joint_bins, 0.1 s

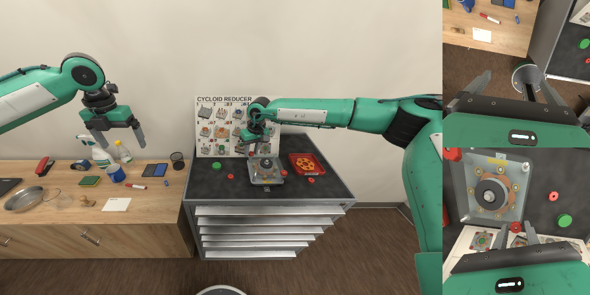R joints 103 31 -108 92 -79 79 40, 626 -139 89, 0 1 -100, -32 95 1, 36. L joints 102 59 -80 112 104 -106 55, 510 306 237, 0 0 -100, 0 -100 0, 110. Torso joints 690. Base. Camera 141 0 530, 76 -1 -65, -1 -100 0

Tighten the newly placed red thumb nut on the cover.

127 129 130 128 127 128 82 84 128 128 128 128 128 128 128 255 128 128 128 128
